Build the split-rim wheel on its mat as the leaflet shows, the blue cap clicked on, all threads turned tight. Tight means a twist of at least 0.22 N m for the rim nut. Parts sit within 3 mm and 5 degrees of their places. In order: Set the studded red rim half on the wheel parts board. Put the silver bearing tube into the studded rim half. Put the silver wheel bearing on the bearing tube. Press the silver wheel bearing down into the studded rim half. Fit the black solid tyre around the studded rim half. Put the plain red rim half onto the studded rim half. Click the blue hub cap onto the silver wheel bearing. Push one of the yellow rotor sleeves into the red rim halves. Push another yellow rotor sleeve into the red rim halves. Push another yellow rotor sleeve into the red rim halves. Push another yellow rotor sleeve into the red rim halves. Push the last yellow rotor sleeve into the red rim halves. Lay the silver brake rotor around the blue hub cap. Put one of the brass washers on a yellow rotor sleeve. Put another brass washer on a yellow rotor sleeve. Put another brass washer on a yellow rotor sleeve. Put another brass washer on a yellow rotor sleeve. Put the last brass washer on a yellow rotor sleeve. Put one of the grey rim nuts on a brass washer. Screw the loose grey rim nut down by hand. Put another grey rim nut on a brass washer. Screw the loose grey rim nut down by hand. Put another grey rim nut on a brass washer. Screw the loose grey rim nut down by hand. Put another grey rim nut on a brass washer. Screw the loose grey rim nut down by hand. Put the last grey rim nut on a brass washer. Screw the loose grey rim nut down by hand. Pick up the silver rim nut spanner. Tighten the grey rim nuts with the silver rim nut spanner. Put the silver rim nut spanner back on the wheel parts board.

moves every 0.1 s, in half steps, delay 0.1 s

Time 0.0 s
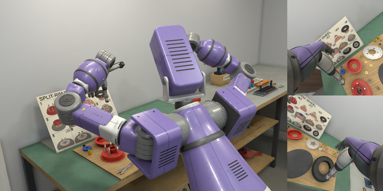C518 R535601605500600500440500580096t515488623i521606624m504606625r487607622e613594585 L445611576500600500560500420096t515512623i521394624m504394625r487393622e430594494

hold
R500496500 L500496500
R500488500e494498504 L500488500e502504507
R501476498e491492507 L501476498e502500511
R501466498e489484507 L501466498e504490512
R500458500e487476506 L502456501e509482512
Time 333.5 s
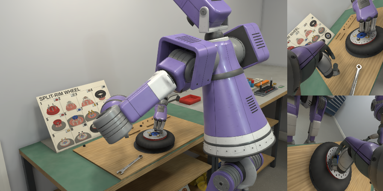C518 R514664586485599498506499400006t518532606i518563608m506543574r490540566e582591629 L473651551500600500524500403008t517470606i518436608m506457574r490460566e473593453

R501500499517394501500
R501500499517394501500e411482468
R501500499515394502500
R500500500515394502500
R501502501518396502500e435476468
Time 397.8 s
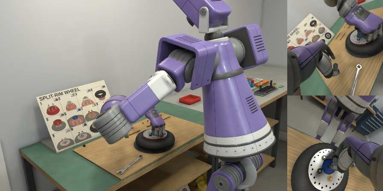C518 R510665577494599513552515416002t517534607i518559609m507544574r490540566e559588619 L473651551500600500524500403008t517470606i518436608m506457574r490460566e473593453

R499502501497558508500t501501498i501496497m500500499r500500499e547502527
R500502503494582511500t501505497i501492495m500500497r500500497
R498500504492594512500t501508496i502491495
R501500504492600512500m500500497r500500497
R501500504494600514500t501508497i502489494m500500497r500500497
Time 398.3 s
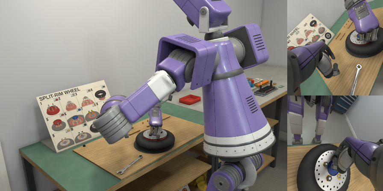C518 R510665578494599514482512402001t517535605i518559608m507544571r490540563e576590627 L473651551500600500524500403008t517470606i518436608m506457574r490460566e473593453

R501500501492598512500m500500497
R501500501492598512500m500500497r500500497e585554492
R503500500494598514500m500500497r500500497
R503502500494602514500
R503502500494602514500m500500497r500501497
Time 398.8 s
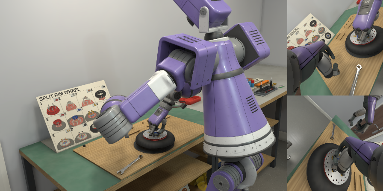C518 R510664578495599513412501453001t517535605i518558609m507544566r490540559e596604624 L473651551500600500524500403008t517470606i518436608m506457574r490460566e473593453

R503502500494602514500
R501502501495602515500
R500502500495602515500m500501498r500501499
R501504499495602513500e490574398
R501504499495600513500
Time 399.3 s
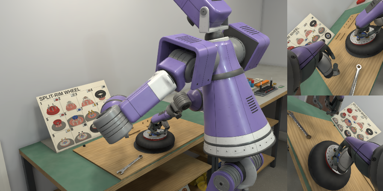C518 R511664578494599512410489543002t518534605i518558609m507545563r490542556e601626601 L473651551500600500524500403008t517470606i518436608m506457574r490460566e473593453

R501504499495600513500e462552394
R500504497495580510500
R499502499498540504500
hold
hold
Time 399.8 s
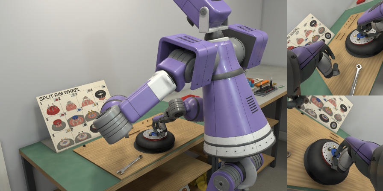C518 R511664578493599512446486583002t517534606i518558609m507545562r490542556e595633585 L473651551500600500524500403008t517470606i518436608m506457574r490460566e473593453

hold
R497504500501496499500t500504498i501495497r500501500
R497504500502486496500t500499500i500499500r500500501
R496504501503450492500i500501500r500499500
R496504501505414487500t500498500i500502500r500499500e533460592
R499502501506396486500t500498500i499503500
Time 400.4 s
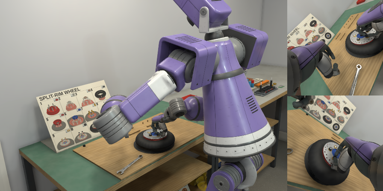C518 R511665578494599512428487568003t517533606i518558609m507545562r490542556e599630594 L473651551500600500524500403008t517470606i518436608m506457574r490460566e473593453

R499500501508390485500t500498500i500503500e522428616
R497500500506390486500t500498500i500502500
R497500500505390485500
R500500500505390485500t500501500i500501499m500499504r500499503
R500500500505388485500m500499506r500499505e443398577
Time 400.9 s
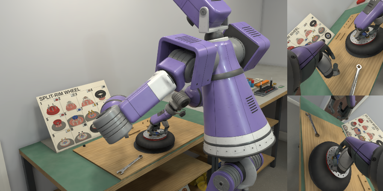C518 R510665578494599514403498476008t517530606i518562609m507545562r490542556e598609620 L473651551500600500524500403008t517470606i518436608m506457574r490460566e473593453

R499500499503394486500m499501507r500499507
R497498500505400487500m499500506r500499506
R497498500506400486500m500500505r500500505
R499498499506398486500t500500501m500499504
R500498497505394485500m500500502
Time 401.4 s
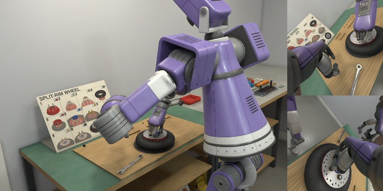C518 R510665578494599514462511408006t517532606i518563608m506544572r490540565e578590628 L473651551500600500524500403008t517470606i518436608m506457574r490460566e473593453

R500500497505390485500m500500502
R499498496505390485500
R502498496506394486500
R500498497506422489500
R501500499503466494500
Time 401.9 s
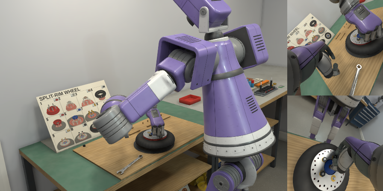C518 R510665577493599513554515417006t517532607i518563608m506544574r490540566e557589618 L473651551500600500524500403008t517470606i518436608m506457574r490460566e473593453

R500500500
hold
Rt500501500i500499500
R500500500500502500500t500505500i500495500
R500500500500506500500
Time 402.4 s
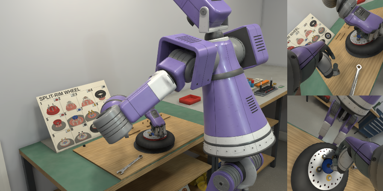C518 R510665577493599513561515422006t517532607i518562608m506544574r490540566e557588618 L473651551500600500524500403008t517470606i518436608m506457574r490460566e473593453

R500500500499520501500i500495500e511496512
R499500501498536504500t500498499i500499499
R500502503497560508500t501502497i501496497m500500499r500500499
R500502503494584511500t501506496i501493496m500500497r500500497
R500500503492598512500t501508496i502491495e585506539
